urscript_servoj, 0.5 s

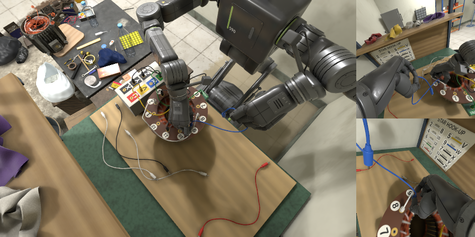R joints 92 9 -80 80 80 -60 41, 507 146 178, -21 24 -95, 79 61 -2, 8, tips 17 31 106, 18 64 107, 6 43 72, -10 41 65, -21 39 59. L joints 126 71 -85 115 94 -71 55, 450 248 379, 16 -38 -91, -98 0 -17, 0, tips 18 -40 107, 19 -51 108, 6 -45 63, -10 -43 56, -22 -41 51. Torso joints 262. Base. Camera 687 294 832, -23 -29 -93, -74 67 -2
servoj([1.6101, 0.1561, -1.4034, 1.3974, 1.3930, -1.0410, 0.7194]) # right
rq_move(235) # right
set_thumb([0.017, 0.031, 0.106]) # right
set_index([0.018, 0.064, 0.107]) # right
set_middle([0.006, 0.043, 0.072]) # right
set_ring([-0.010, 0.041, 0.065]) # right
set_little([-0.021, 0.039, 0.059]) # right
servoj([2.2061, 1.2420, -1.4835, 2.0051, 1.6345, -1.2342, 0.9584]) # left
rq_move(255) # left
set_thumb([0.018, -0.040, 0.107]) # left
set_index([0.019, -0.051, 0.108]) # left
set_middle([0.006, -0.045, 0.063]) # left
set_ring([-0.010, -0.043, 0.056]) # left
set_little([-0.022, -0.041, 0.051]) # left
set_torso([0.262])
set_base([0.000, 0.000, 0.0000])

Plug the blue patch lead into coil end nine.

servoj([1.6505, 0.1518, -1.3681, 1.3767, 1.4319, -1.0875, 0.7009]) # right
rq_move(218) # right
set_thumb([0.017, 0.026, 0.106]) # right
set_index([0.018, 0.067, 0.107]) # right
set_middle([0.006, 0.043, 0.074]) # right
set_ring([-0.010, 0.041, 0.066]) # right
servoj([2.2046, 1.2376, -1.4840, 2.0062, 1.6310, -1.2325, 0.9642]) # left
set_thumb([0.020, -0.058, 0.095]) # left
set_index([0.022, -0.035, 0.096]) # left
set_middle([0.006, -0.044, 0.063]) # left
set_little([-0.021, -0.041, 0.051]) # left
set_base([0.000, 0.000, -0.0001])
